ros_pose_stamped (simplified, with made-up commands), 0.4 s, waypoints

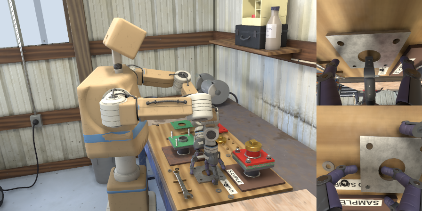R 393 -102 14, 0 -1 -100, -15 99 -1, 48, tips 0 -32 130, 0 32 130. L 385 -53 37, 7 -52 -85, 99 14 -1, 126, tips 0 78 144, 0 -77 145. Base. Camera 171 -1174 740, 1 95 -32, 100 -3 -7
right_pose: {position: {x: 0.3927, y: -0.1020, z: 0.0141}, orientation: {x: 0.073, y: -0.997, z: 0.003, w: 0.002}}
right_gripper: {position: 0.0478}
right_thumb: {thumb_x: 0.0000, thumb_y: -0.0325, thumb_z: 0.1303}
right_index: {index_x: 0.0000, index_y: 0.0319, index_z: 0.1305}
left_pose: {position: {x: 0.3854, y: -0.0527, z: 0.0368}, orientation: {x: 0.631, y: 0.727, z: -0.179, w: 0.202}}
left_gripper: {position: 0.1261}
left_thumb: {thumb_x: 0.0000, thumb_y: 0.0784, thumb_z: 0.1442}
left_index: {index_x: 0.0000, index_y: -0.0774, index_z: 0.1445}
base: {forward: 0.0000, left: 0.0000, turn_left: 0.000}

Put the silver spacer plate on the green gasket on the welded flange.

right_pose: {position: {x: 0.3919, y: -0.1028, z: 0.0133}, orientation: {x: 0.073, y: -0.997, z: 0.004, w: 0.002}}
right_gripper: {position: 0.0306}
right_thumb: {thumb_x: 0.0000, thumb_y: -0.0215, thumb_z: 0.1303}
right_index: {index_x: 0.0000, index_y: 0.0199, index_z: 0.1304}
left_pose: {position: {x: 0.3855, y: -0.0526, z: 0.0355}, orientation: {x: 0.630, y: 0.728, z: -0.179, w: 0.202}}
left_thumb: {thumb_x: 0.0000, thumb_y: 0.0778, thumb_z: 0.1445}
left_index: {index_x: 0.0000, index_y: -0.0774, index_z: 0.1451}
base: {forward: 0.0001, left: -0.0002, turn_left: 0.000}
